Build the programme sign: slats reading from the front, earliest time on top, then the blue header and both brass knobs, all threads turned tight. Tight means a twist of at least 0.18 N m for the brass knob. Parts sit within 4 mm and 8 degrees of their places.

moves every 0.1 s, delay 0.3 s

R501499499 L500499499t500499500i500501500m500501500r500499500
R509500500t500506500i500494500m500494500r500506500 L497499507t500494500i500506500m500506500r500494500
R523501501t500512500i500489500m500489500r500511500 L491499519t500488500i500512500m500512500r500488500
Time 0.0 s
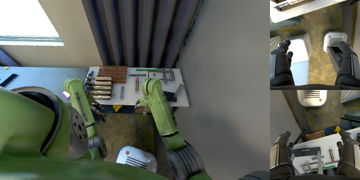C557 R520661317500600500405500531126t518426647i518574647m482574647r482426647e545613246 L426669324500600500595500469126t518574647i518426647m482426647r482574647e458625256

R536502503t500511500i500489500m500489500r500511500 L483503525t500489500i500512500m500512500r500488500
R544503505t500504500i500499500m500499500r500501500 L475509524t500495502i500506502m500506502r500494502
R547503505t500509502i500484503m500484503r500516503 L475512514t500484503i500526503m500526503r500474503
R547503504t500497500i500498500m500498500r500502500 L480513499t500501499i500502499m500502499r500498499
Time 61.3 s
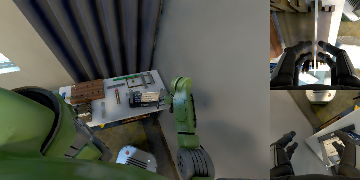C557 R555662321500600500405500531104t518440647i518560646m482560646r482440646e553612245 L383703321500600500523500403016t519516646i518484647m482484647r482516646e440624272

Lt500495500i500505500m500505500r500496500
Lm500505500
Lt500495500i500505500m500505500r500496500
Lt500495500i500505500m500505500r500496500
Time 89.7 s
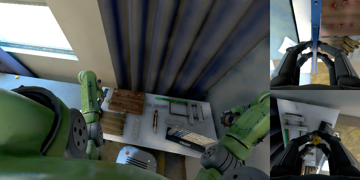C557 R630650293500600501500501400000t520502643i518508648m482505646r482499643e573606244 L436675343500600500597500476005t519510646i518489646m482489646r482510646e455614268

hold
hold
L499500499
hold
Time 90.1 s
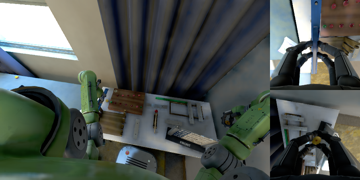C557 R630650293500600500500500400000t520502643i518508648m482505646r482499643e573606244 L436675343500600500597500476005t519510646i518489646m482489646r482510646e455614268

hold
hold
B500502496
R499499499 B498508483
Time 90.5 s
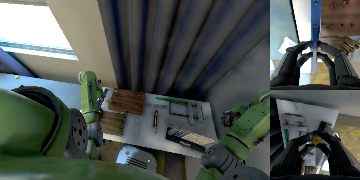C557 R630650293500600500500500400000t520502643i518508648m482506646r482499643e573606244 L436676343500600500597500476005t519510646i518489646m482489646r482510646e455614268

B496515464
B494521449
B493525441
Rr500538467 B493527439
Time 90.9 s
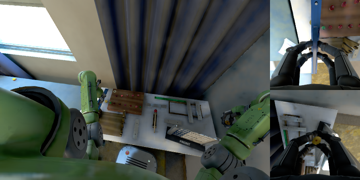C557 R630650293500600500500500400000t520502643i518508648m482505646r482499643e572606245 L435676343500600500597500476005t519510646i518489646m482489646r482510646e454614267

Rr500538467 B494525444
B495519455
B497511472
hold
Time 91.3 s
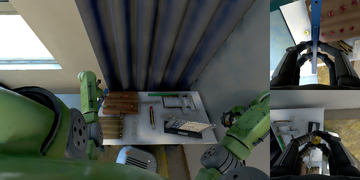C557 R630649293500600500500500400000t520502643i518508648m482505646r482499643e574606246 L436676343500600500597500476005t519510646i518489646m482489646r482510646e456614267

hold
hold
hold
L498499498
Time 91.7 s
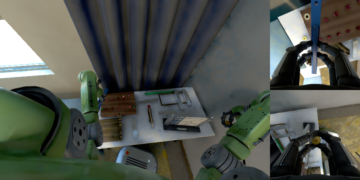C557 R631649293500600500500500400000t520502643i518508648m482505646r482499643e574606244 L437676343500600500597500476005t519510646i518489646m482489646r482510646e456614268

hold
hold
hold
hold
